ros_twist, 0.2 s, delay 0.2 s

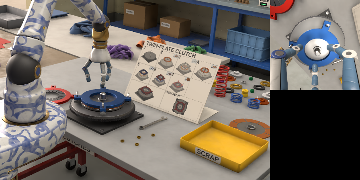R 505 94 158, 0 0 -100, 52 -85 0, 75, tips 0 -46 147, 39 22 146, -39 23 146. Base. Camera -721 -1141 822, 71 60 -37, 66 -75 6

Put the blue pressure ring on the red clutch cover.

twist: {linear: {x: 0.000, y: -0.023, z: 0.001}, angular: {x: 0.00, y: 0.00, z: 0.00}}
gripper: {position: 0.075}
thumb: {thumb_x: 0.000, thumb_y: 0.000, thumb_z: 0.000}
index: {index_x: 0.000, index_y: 0.000, index_z: 0.000}
middle: {middle_x: 0.000, middle_y: 0.000, middle_z: 0.000}
cmd_vel: {linear: {x: 0.000, y: 0.000}, angular: {z: 0.00}}
